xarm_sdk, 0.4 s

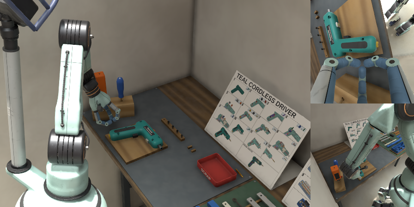R 332 145 63, 18 -46 -87, -31 81 -49, 9, tips 0 -13 133, 11 6 132, -11 6 132. Base. Camera -714 -932 1263, 63 50 -59, 63 -78 0
arm.set_servo_cartesian([331.6, 144.6, 63.1, -150.4, 0.3, -158.8])
arm.set_gripper_position(54)
arm.move_thumb(0.0, -12.9, 132.6)
arm.move_index(10.8, 6.0, 132.5)
arm.move_middle(-10.6, 6.3, 132.3)
base.move(0.0, 0.0, 0.0)

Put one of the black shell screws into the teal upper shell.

arm.set_servo_cartesian([333.0, 147.0, 52.1, -150.4, 0.3, -158.3])
arm.set_gripper_position(52)
arm.move_thumb(0.0, -12.8, 132.7)
arm.move_index(11.2, 6.1, 132.8)
arm.move_middle(-10.9, 6.6, 132.7)
